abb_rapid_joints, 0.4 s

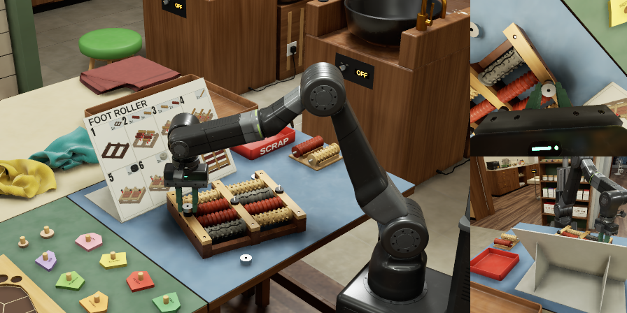R joints -32 37 69 0 74 -90, 560 239 82, 0 0 -100, 84 54 0, 27. Torso joints 299. Base. Camera -529 1541 1168, 51 -71 -48, -81 -58 -1
MoveAbsJ [-32.3,36.7,69.4,0.1,73.9,-90.4], vmax, fine, tool0;
g_MoveTo 27.0;
Set_torso [299.4];
Set_base [0.0,0.0,0.0];

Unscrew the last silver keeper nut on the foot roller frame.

MoveAbsJ [-32.2,36.5,69.6,0.2,73.5,-142.1], vmax, fine, tool0;
g_MoveTo 17.0;
Set_base [-0.2,0.1,0.0];
